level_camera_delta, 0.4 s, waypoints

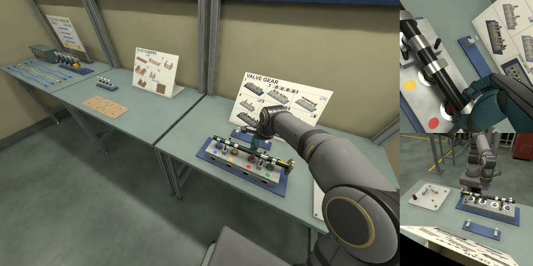R 230 498 377, -9 91 -39, 30 40 87, 21, tips 12 23 104, 20 56 106, 6 59 106. Base. Camera 596, 0 71 70, 100 0 0

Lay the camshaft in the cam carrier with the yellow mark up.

R501502501499502498485t504531485i498483494m499483492 B500500500
